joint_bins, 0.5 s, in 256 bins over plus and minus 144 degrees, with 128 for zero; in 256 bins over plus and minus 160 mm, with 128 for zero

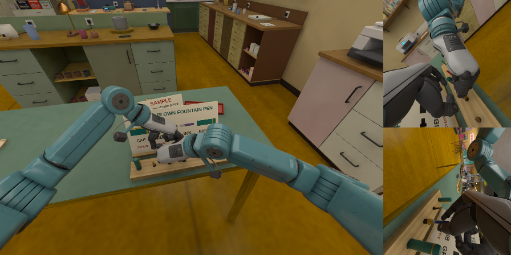R joints 53 24 -63 109 47 -52 -40, 482 40 82, 60 18 -78, -17 98 9, 5, tips 14 29 125, 17 53 126, 7 45 65. L joints 60 19 -46 89 72 -83 -32, 501 38 105, 0 0 -100, -13 99 0, 15, tips 17 -26 106, 17 -69 108, 6 -43 74. Torso joints 320. Base. Head -6 43. Camera 146 -8 521, 73 -7 -68, -10 -99 0

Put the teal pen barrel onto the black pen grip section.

125 138 130 146 126 126 132 32 129 129 128 127 131 127 128 127 133 125 128 127 136 115 130 149 35 128 127 129 128 129 128 128 128 128 128 128 128 128 128 128
